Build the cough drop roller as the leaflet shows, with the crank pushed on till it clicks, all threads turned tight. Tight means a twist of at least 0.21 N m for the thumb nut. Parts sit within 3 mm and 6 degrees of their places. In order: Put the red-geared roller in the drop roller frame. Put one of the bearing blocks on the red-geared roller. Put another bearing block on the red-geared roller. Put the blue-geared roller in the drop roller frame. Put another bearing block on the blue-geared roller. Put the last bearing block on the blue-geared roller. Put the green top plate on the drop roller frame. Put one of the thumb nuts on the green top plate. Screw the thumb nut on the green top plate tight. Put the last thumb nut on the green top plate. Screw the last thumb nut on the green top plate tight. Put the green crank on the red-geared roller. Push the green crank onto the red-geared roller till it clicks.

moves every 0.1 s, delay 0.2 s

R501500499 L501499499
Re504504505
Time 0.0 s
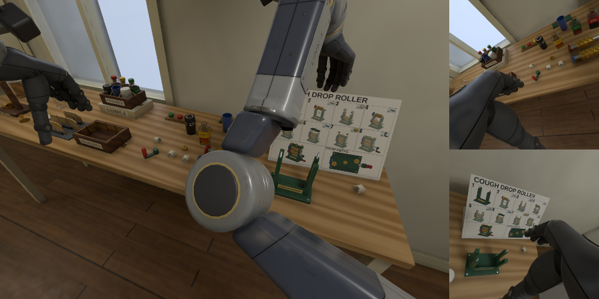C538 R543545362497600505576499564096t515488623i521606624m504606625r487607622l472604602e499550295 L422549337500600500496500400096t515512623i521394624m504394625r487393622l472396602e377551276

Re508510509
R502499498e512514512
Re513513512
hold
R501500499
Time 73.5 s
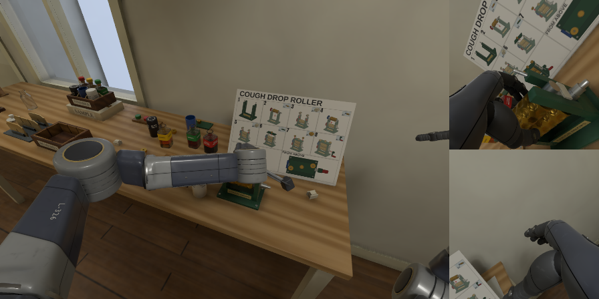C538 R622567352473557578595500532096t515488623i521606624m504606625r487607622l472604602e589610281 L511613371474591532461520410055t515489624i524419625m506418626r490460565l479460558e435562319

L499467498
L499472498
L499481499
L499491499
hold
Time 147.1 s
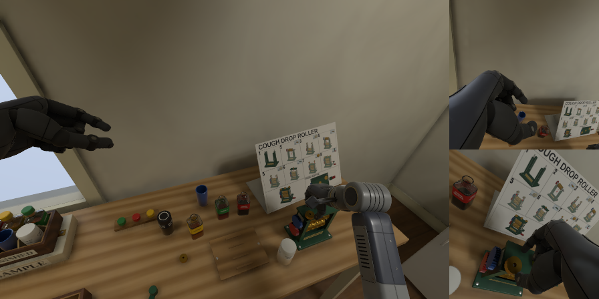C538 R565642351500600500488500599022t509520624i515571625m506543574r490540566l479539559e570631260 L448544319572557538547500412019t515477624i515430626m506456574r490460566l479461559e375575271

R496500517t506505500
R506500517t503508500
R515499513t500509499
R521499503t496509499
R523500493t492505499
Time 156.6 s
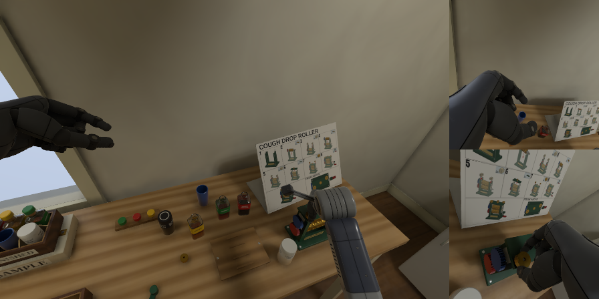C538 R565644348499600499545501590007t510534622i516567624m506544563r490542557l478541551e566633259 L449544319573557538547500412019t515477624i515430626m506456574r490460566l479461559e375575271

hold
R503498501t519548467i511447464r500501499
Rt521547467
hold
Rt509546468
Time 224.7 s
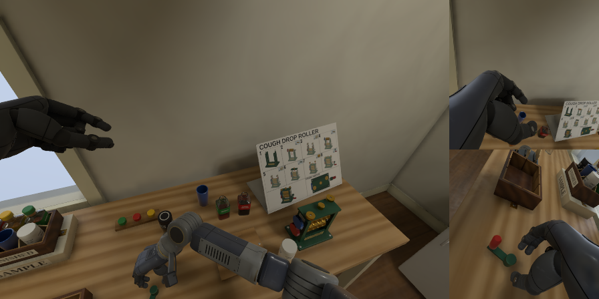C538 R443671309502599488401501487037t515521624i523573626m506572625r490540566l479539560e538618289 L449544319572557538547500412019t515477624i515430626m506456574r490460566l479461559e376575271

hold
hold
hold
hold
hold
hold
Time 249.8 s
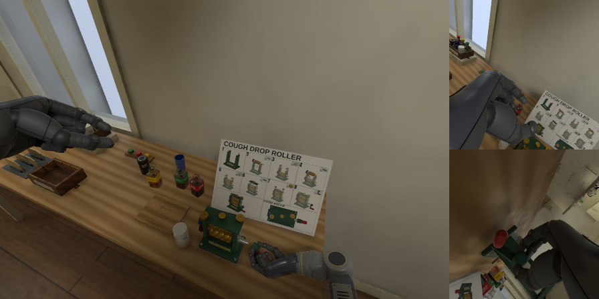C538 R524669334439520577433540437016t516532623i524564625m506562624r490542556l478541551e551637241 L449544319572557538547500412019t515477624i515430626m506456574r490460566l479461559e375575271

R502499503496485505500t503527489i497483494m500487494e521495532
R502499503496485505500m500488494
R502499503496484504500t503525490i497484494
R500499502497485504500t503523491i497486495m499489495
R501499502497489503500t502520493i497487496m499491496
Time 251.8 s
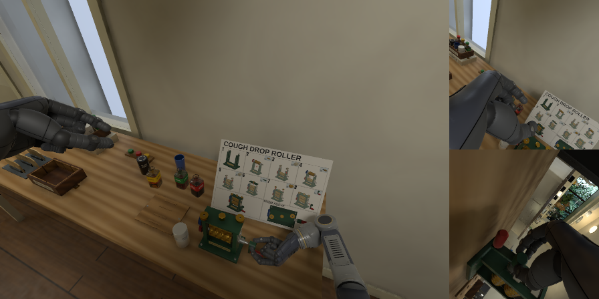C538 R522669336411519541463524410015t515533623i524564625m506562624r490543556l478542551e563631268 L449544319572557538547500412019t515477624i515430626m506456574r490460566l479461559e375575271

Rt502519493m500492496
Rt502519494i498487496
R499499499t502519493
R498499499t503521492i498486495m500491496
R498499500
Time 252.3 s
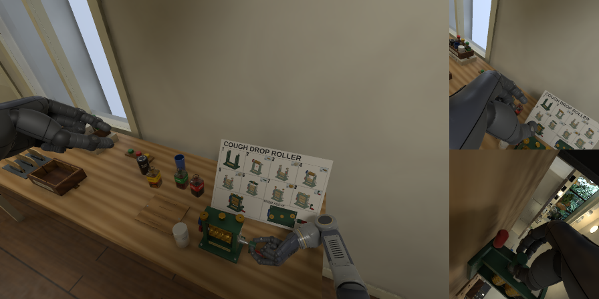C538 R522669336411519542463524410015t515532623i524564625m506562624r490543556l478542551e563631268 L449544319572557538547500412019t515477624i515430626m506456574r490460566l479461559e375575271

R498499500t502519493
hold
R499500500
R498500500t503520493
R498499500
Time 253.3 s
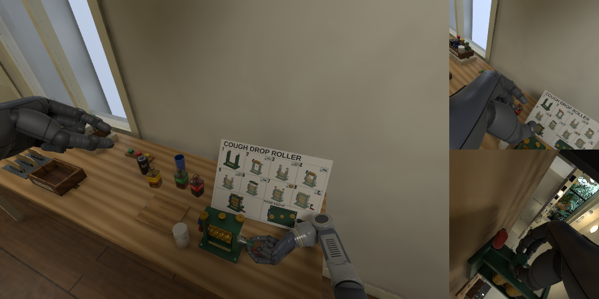C538 R520669337411519542463524410015t515532623i525563625m506562624r490543556l478542551e563631268 L449544319572557538547500412019t515477624i515430626m506456574r490460566l479461559e375575270

hold
R496500501t505531486i496481493m499486493
R491500503t507540478i495476489m499481490
R489499504t507541478
R487499505t507543475i498473488m499479489
Rt507546472i502472488m498478490
R491500504t507547471i502473489m499478489
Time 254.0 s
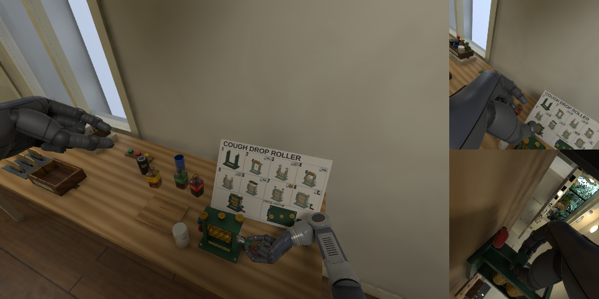C538 R516669338411519541464524410014t516533623i518563624m506561623r490543556l478542551e561630270 L449544319572557538547500412019t515477624i515430626m506456574r490460566l479461559e374575271

R491500504t507545472i501474489m498479489
Rt506542476i500476490m498481491
R492500503t505537481i501479492m499483492
R499500499t504534483i501480492m501485493
R507502494t504529486i499479492m504498499
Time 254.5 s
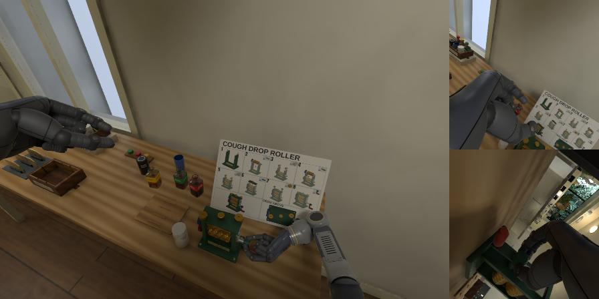C538 R516669339411518541464524410011t515535623i521565625m502556622r490543556l478542551e561630271 L449544320572558538547500412019t515477624i515430626m506456574r490460566l479461559e374576271

R507503494t502524490i497480494m502499500
Rt500520492i496482495m501501501
R506505495t500516494i496484495m501504502
Rt499512496i497487496m501507503
Rt499506498i498490497m501509503
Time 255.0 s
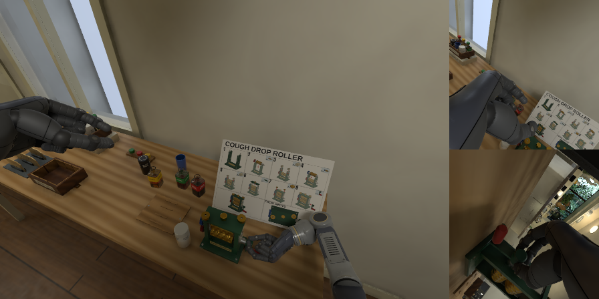C538 R519668338411517542463524410009t517536623i524566626m505553622r490543556l478542551e563630269 L449544319573557538547500412019t515477624i515430626m506456574r490460566l479461559e376575271

R505502496t500503499i498491498m501510504
R506500497t500503499i499492498
Rt502507498i498489497m501504502
R504499498t503513496i498486496m500494497l501499500
Rt504520493i498482494m499489495
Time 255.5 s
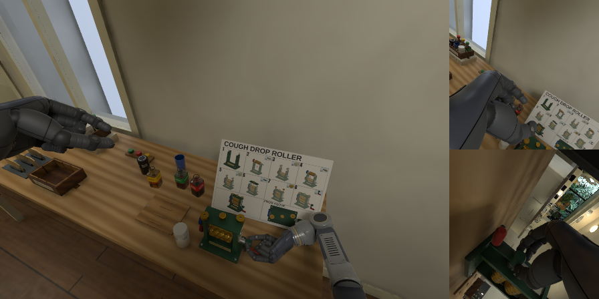C538 R519668338411518541463524410016t515534623i524567626m506563626r490543556l478542551e563631268 L449544319573557538547500412019t515477624i515430626m506456574r490460566l479461559e375575271

Rt504521491i498481493
Rt503516494i498486495m500496498
Rt501505499i499495499m501503501
Rt500498500i499501500m501506502
Rt500497500i500502500m500507502
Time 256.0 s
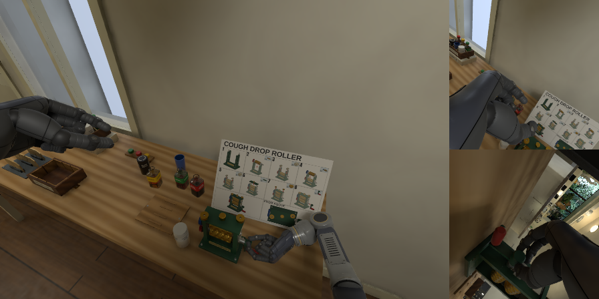C538 R519667338411518542463524410010t515535623i524567626m506555622r490543556l478541551e563631268 L449544319573557538547500412019t515477624i515430626m506456574r490460566l479461559e376575270

Rt500496500i500502499m500507501
Rt500495500i500503500m500506501
Rt500490501i500506500m500510501r500498503l500499503
Rt500491501i500504500r501497504
Ri500501499m500506501r500498506l500498506
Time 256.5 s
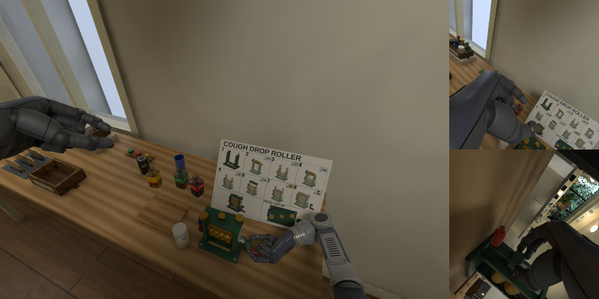C538 R519668338411519542463524410023t515530623i523571626m506565624r490543556l478541551e562631268 L449544319572557538547500412019t515477624i515430626m506456574r490460566l479461559e375575271

Rt500497500
Rr500500502l501499504
Rt500499500m500501500r500500502
R502499498r500500502l501500502
R511498495r500500502
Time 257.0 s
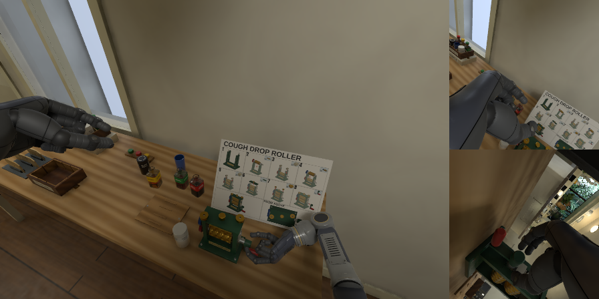C538 R519668338411519542463524410036t515522624i523573625m506572625r490540563l478539558e562631268 L449544319572557538547500412019t515477624i515430626m506456574r490460566l479461559e375575271

R520495491r500500502
R526487488
R527480487
R524472490e511501491
R518466492500500500500e521498490
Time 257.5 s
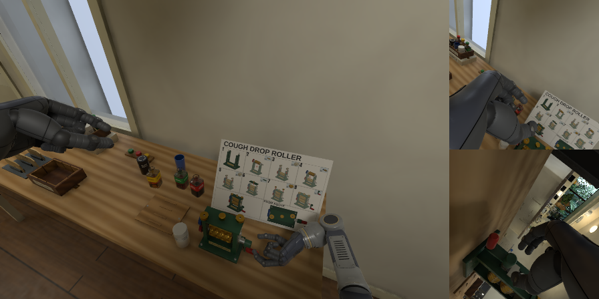C538 R529662333411519542463524410037t515521624i523573625m506573625r490540566l479539560e564632264 L449544319572557538547500412019t515477624i515430626m506456574r490460566l479461559e375575271

R513470494e523496491
R509478495e518496494
R505488497e510497498
Re504499500
hold
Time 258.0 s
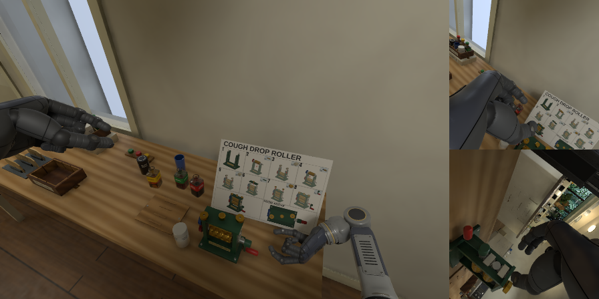C538 R536649330411519542463524410037t515521624i523573625m506573625r490540566l479539560e573630260 L449544319572557538547500412019t515477624i515430626m506456574r490460566l479461559e375575271

hold
R500499499
hold
hold
hold
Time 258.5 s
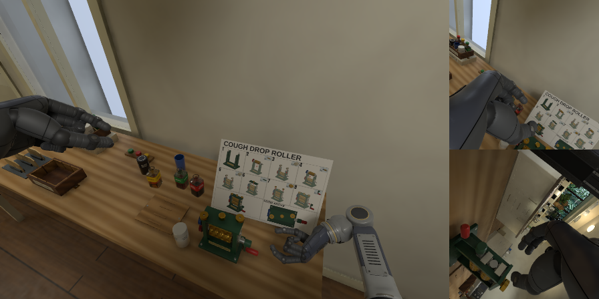C538 R536649330411519542463524410037t515521624i523573625m506573625r490540566l479539560e573630260 L449544319572557538547500412019t515477624i515430626m506456574r490460566l479461559e375575271

hold
hold
hold
hold
hold
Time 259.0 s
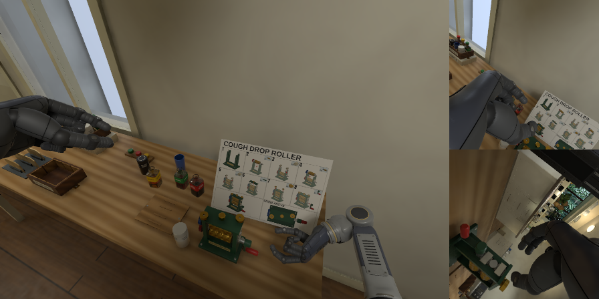C538 R536649330411519542463524410037t515521624i523573625m506573625r490540566l479539560e573630260 L449544319572557538547500412019t515477624i515430626m506456574r490460566l479461559e375575271

done
